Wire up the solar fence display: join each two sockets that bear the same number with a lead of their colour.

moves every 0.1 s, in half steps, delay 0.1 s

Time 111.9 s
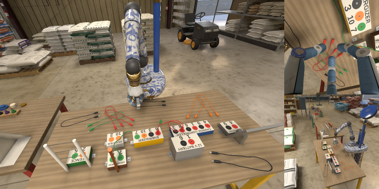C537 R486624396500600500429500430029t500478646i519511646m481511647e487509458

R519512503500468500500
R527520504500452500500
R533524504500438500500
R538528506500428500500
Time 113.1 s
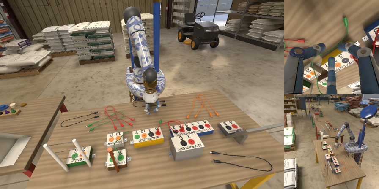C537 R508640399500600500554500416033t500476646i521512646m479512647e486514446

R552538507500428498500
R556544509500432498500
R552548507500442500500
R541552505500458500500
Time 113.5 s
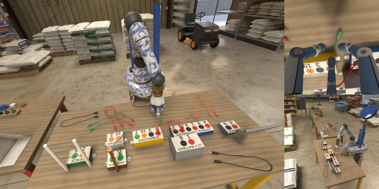C537 R519648401500600500590500456033t500476646i521512646m479512647e488519437

R527550504500476500500
R511544502500490500500
R502534502
R500522500498500498500
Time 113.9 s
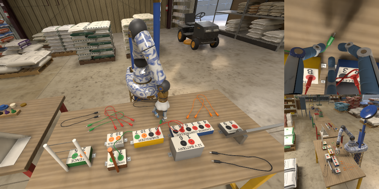C537 R525659402499600500597501477033t500476646i521512646m479512647e494526428

R500512500
hold
hold
R498500500
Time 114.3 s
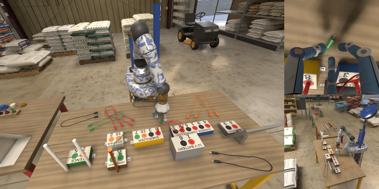C537 R525662402500600499597500477033t500476646i521512646m479512647e495528427

R498514502
R499528504502500502500
R498530502
R498526500
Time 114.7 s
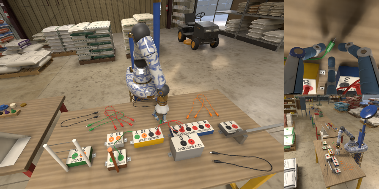C537 R525666402500600500597501477033t500476646i521512646m479512647e497530425

R500522502
R502516502
R500510500
hold
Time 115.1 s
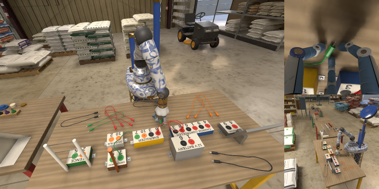C537 R525671403499600500597501477033t500476646i521512646m479512647e500533422

hold
Rt500502500i498499500m502499500
Rt500508500i493496500m506496500
Rt500512500i490494500m510494500
Rt500510500i490494500m509494500
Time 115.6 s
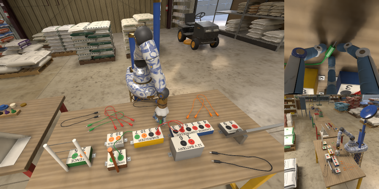C537 R525671402499600500597501477024t500481647i518510646m483510646e500533422

Rt500502499i497499499m503498499
R500502500t500504496i495496495m504496496
R500502500t500508495i491494494m507494494
Rt500507496i494495496m504496497
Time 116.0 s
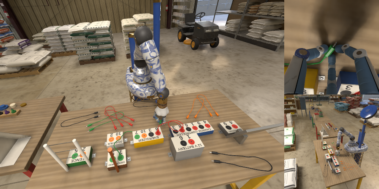C537 R525671403499600500597501477016t500483646i514509646m488508645e500533422

Rt500505497i498496498m500498499
Ri498495498m499499500
R500500500i498494498m499498500
Ri498494498
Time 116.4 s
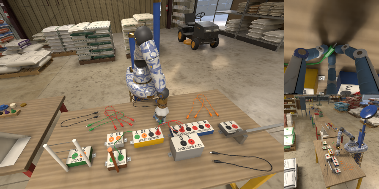C537 R525671403499600500597501477016t500483646i513509645m488508644e500533422

R500498500
R500492500
R498484502
R497480507500508500500
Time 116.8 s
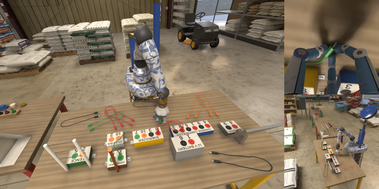C537 R525670403499600500597501477016t500482646i514508645m488508645e500533422

R496480515500520500500
R494488525500538500500t500507497i498494498m498498500
R492498538500552500500
R491504542500560500500
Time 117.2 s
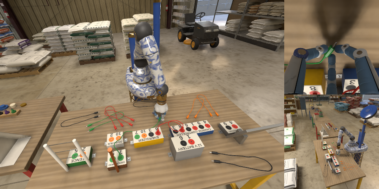C537 R524667407500600500591500458016t500482646i514508645m488508645e500529426

R491504542500560500500t500508496i497493497m500496499
R490508538502554500500t500509496i496493497m501496499
R493512532502544500500t500510496m502495499
R495514519500526500500i495492496m501496499
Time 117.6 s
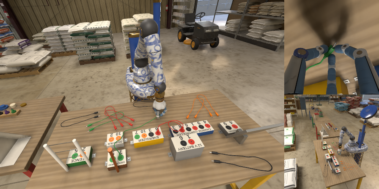C537 R522668415500600501565500424016t500483646i514508645m488507644e507526430

R497514509t500508497i497493497m499497500
R498510502t500506497i498495498m497498500
Rm497497500
R502500498500500500500t500508496
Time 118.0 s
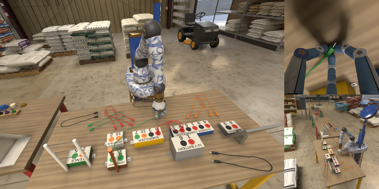C537 R521671417500600500559500420016t500482646i514508645m487507645e511528429

hold
R500500500
Rt500504498i499497499m499499500
Rt500499500i500499500m501500500
R500498500i501500500m499500500
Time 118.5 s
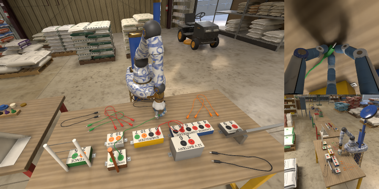C537 R521671417500600500559500420017t500482646i514508645m487507645e511528429

Rt500499500i502501500m498501500
Rt500499500m497501500
hold
hold
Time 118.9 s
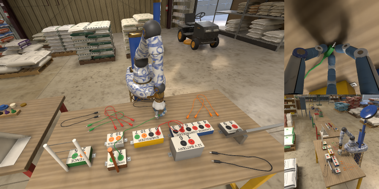C537 R521670417500600500559500420020t500480646i516509645m486508645e511528429

hold
R500494500
R500484500
R498466498504508497500
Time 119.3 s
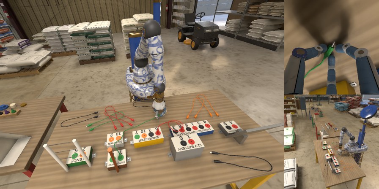C537 R521670417500600500559500420022t500480646i516509645m484509645e511528430

R495444497507520493500t500499500i501501501m499501501
R493422495512532486500i502501501m498502501
R491408493521546480500t500499500i502501501m497502501
R490410491531558477500i502501501e379478543
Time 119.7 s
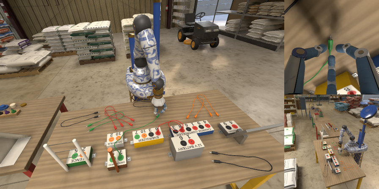C537 R521659416506600504548501412024t500479646i517510646m483509645e496521435

R490426490536566476500e401496529
R490448490543570477500t500499500
R490472490547568480500
R490492488552566483500
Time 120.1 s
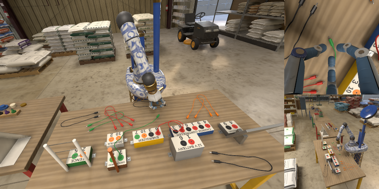C537 R519643415527594521505520402027t500479646i518510647m481511646e475518442

R490502488557564486500m500500501
R490514488559558490500
R490534488559552492500
R490556488556544495500
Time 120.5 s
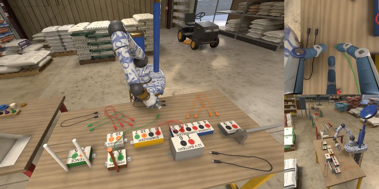C537 R518642413550578538467558426028t500478646i518511647m481511647e465528433

R490572490546536498500
R493576493533524501500
R496566499516512499500e480570465
R498550498506506501500e486548480
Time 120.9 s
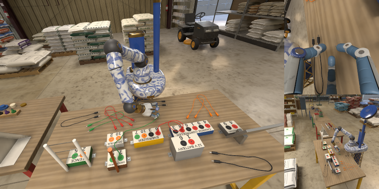C537 R516656411563561547452579461028t500478646i518511647m481511647e459547420

R500532498
R500516500
R500506502
hold
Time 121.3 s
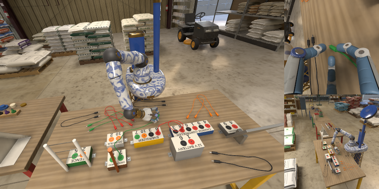C537 R516664411564560548451580465028t500478646i518511647m481511647e457555416

R500500500
hold
R500500502498494500500
R505504505496480503500
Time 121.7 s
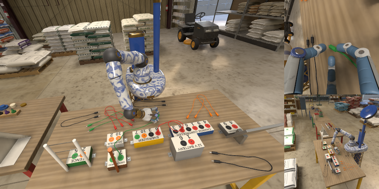C537 R516664411564560548451580464027t500478646i518511647m481511647e457555416

R509508507495468505500
R514512508493460505500
R512514510495460505500
R510516510496466503500
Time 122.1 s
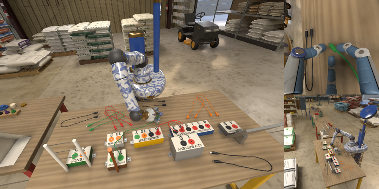C537 R518666413549564559460577450027t500478646i518511647m481511647e464555413

R510518509498478502500
R505520507500490502500
R503516506
R500508502
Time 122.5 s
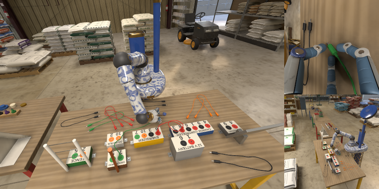C537 R519670415540565565466576445026t500478646i518509646m482509646e471559409

Ri501503500m499503500
Ri501504501m499504501
Ri501505501m498505501
R502504502t500504500i496501501m504501501
R502506502t500510500i491498501m509498501
Rt500501500i498502500m502502500
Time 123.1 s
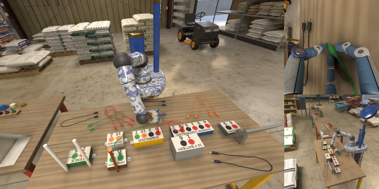C537 R519671415539565565466576444021t500480646i517507646m483507646e471559409

R500506500t500504499i494499498m506499498
R500506500t500506497i490498495m509498495
Rt500508497i489497496m510497496
Rm510498496
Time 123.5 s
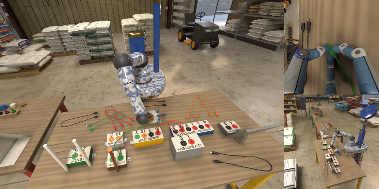C537 R519671415539565565466576444011t500486645i513503645m487504645e472560409

hold
Ri491499496
hold
R500498502
R500490502
R500482500i490498496
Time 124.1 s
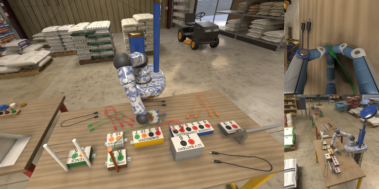C537 R519671415539565565466576444010t500487645i512504645m487504645e471560409

R500474500i490498495m510498495
R500468500t500502499
R500464500
R500470500
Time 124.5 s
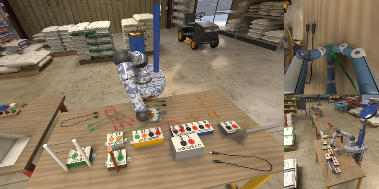C537 R519665415540566564466576444010t500488644i512504645m487504645e471555410

R500486500m511498495
R500496500
hold
hold
R498492498t500503499i488497494m512497494
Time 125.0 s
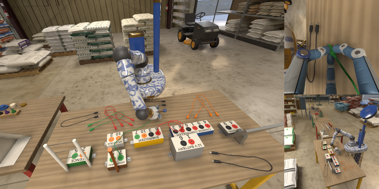C537 R519662415540565564466576444010t500488644i513504645m488504645e472552412

R495480495497500505500t500503498i487497493m513496493
R487468484489502516500
R479460469478506528500
R467456449467510542500
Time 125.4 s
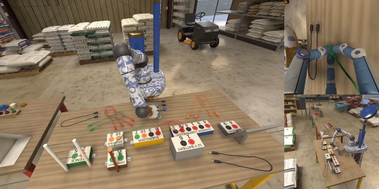C537 R517659413537570562461572442009t500488644i512504645m488504645e473547414

R454456435458512552500t500503499
R449456426451514557500m514497493
R446456420447518560500e572430565
R445456418443518558500i486497493
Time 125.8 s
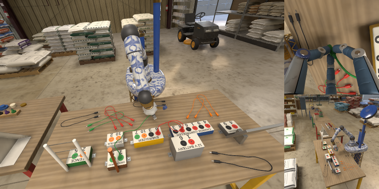C537 R508650399512593535437534431009t500488644i512504645m488504645e486528427

R443458416442518554500
R443458414443516548500
R443460414447514544500
R450472423457512534500
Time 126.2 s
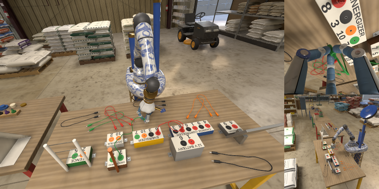C537 R495641380477597496424479438009t500488644i512504645m488504645e500520437

R459488436468508524500t500502499
R471510458478504516500
R484530478488502510500
R494542491
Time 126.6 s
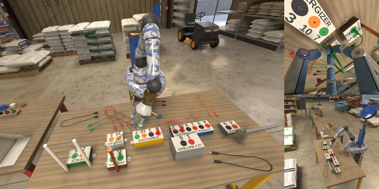C537 R486637366460588475426453451009t500488644i512504645m488504645e510522437

R499544496
R498534500i486498493
R500520502
R500510502m515497493
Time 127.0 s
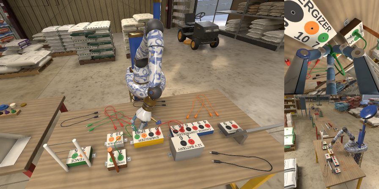C537 R485646365458587473427450453009t500488644i512504645m488504645e515527432

hold
hold
hold
R500510500500500498500
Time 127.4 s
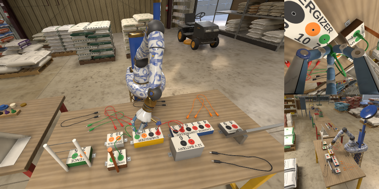C537 R485647365458587473428450453009t500488644i512504645m488504645e515528431

R502520498502502498500m515497492
R502518498i485498493
R500512500
R500510502
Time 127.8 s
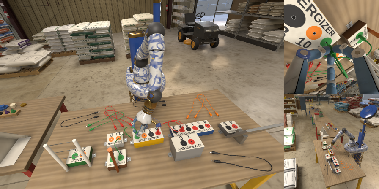C537 R485650365458587474427451453009t500488644i512504645m488504645e516530429

R500510500t500501500
R500506500i486498493
hold
hold
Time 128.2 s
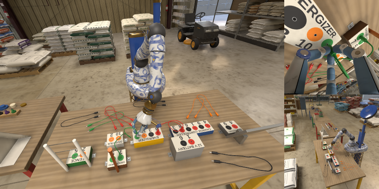C537 R485652365458587474427451453009t500488644i512505645m488505645e517531428

hold
R498506500m515497493
R498510500
hold
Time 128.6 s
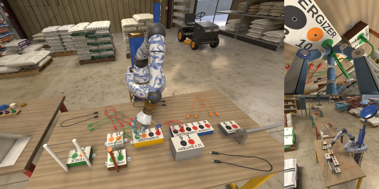C537 R485652365458587474427451453009t500489644i512505645m488505645e517531428

hold
hold
Ri489497495m511497495
Ri496499499m504499499
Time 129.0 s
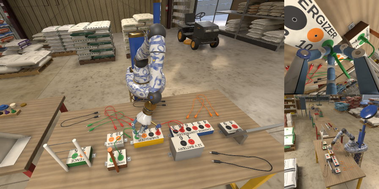C537 R485653365458587474427451453009t500488644i512505645m488505645e517532428

R500500500t500499500i501500500m499500500
R500500500501500496500t500498500i501501500m499501500
R498496498509500484500t500497500i501501499m499501499
R495488497518500473500t500497500i502501499m499501499
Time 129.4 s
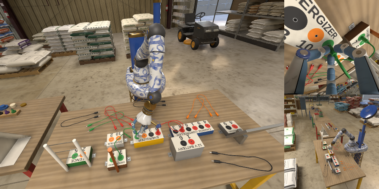C537 R485653365460588475426453452013t500487644i514506645m486506645e516531428

R493482495524500461500t500497500i502502500m498501500
R493478495527500455500
R495478495527500455500t500497501i501502501m498502501
R497482494522500460500t500497501i501502501m498503501e397518493
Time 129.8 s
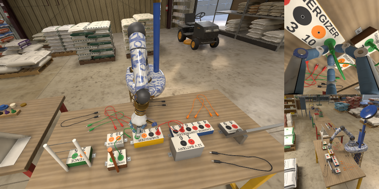C537 R485650365485599492417483447018t500484644i516508645m484507645e492528426

R497490496512500476500t500497501i502502501
R498494498504500489500t500497501m498502501
Rt500498501i501501501
hold
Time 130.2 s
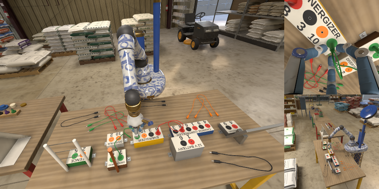C537 R485648364500600500416500446024t500480646i518510646m483510646e478531425

Rt500501501i499500501m502499501
R498500500t500504500i496498500m504498500
R498502500t500505500i495498500m505498500
R498502500t500505500i495497500m505497500
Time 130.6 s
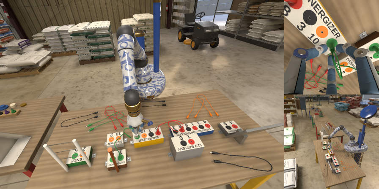C537 R485648364500600500416500446020t500482646i516509647m484509647e478531425

Rt500504500i495497500m504498500
R500500500t500505500i495497500m505497500
R500502500t500505500i495497500m505497500
R500510500t500505500i495497500m505497500
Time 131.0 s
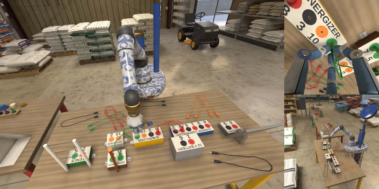C537 R484648364500600500416500446008t500488647i510506647m490506647e478531425

R500516500t500505500i495497499m505497499
R500520500t500502499i495497498m504498498
R500526500t500507497i490495495m509495495
R500532502
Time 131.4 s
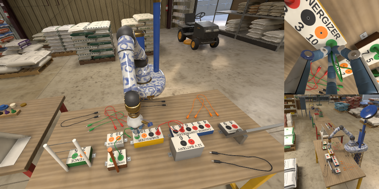C537 R484650364500600499416500446003t500490647i508504647m492504647e478532424

R500536502502500500500t500507497
R500532502
R502528500
R502512500
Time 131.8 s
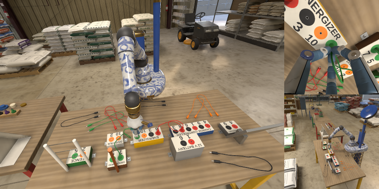C537 R484651364500600499416500446002t500491647i507504647m492504646e478533423

R502496500
R500492502
Rm510495495
R500496500t500507496i490494494m511494494
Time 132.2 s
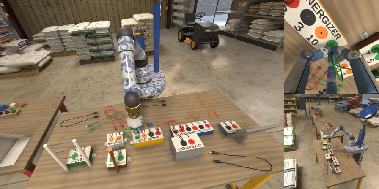C537 R484650365500600500416500446003t500491647i508505648m492505647e478532424

Rt500508496i489493493m512493493
Ri488493493
Rt500503497i494497495m506496495
Rt500493499i505503498m495503498
Rt500486499i513507499m488507499
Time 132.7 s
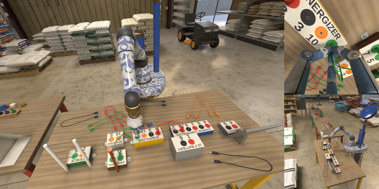C537 R484650364500600500416500446002t500491647i507504647m492505647e478532424

Rt500485500i514508500m487508500
Rt500491501
Ri504503501m496503501
hold
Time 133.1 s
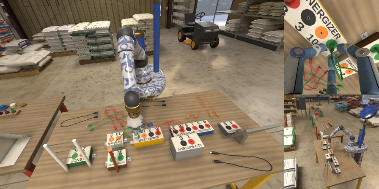C537 R484650364500600500416500446031t500476646i520512646m480512646e478532424

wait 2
R500498500
R500490500
R500480500
R500462500
